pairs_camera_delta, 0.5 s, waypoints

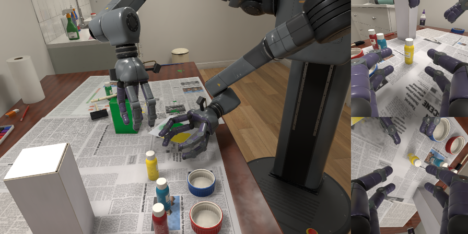R -109 9 715, 13 96 23, 47 15 -87, 70, tips 22 -45 176, 22 44 176, -22 45 176, -22 -44 176. L -2 85 778, -72 54 -45, -66 -33 67, 75, tips 22 47 176, 22 -47 176, -22 -47 176, -22 47 176. Camera 536, -7 -87 -49

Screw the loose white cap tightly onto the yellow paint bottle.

R: position x=-1 y=-2 z=+2 rotation rx=-0.5 ry=+0.1 rz=-0.1 grip=+1 index index_x=+0 index_y=+0 index_z=-1 middle middle_x=+0 middle_y=+0 middle_z=+0 ring ring_x=+0 ring_y=+0 ring_z=+0 | L: position x=+23 y=-37 z=+6 rotation rx=-0.2 ry=-0.3 rz=+0.0 grip=+1 thumb thumb_x=+0 thumb_y=+0 thumb_z=+0 index index_x=+0 index_y=+0 index_z=+0 middle middle_x=+0 middle_y=+0 middle_z=+0 ring ring_x=+0 ring_y=+0 ring_z=+0
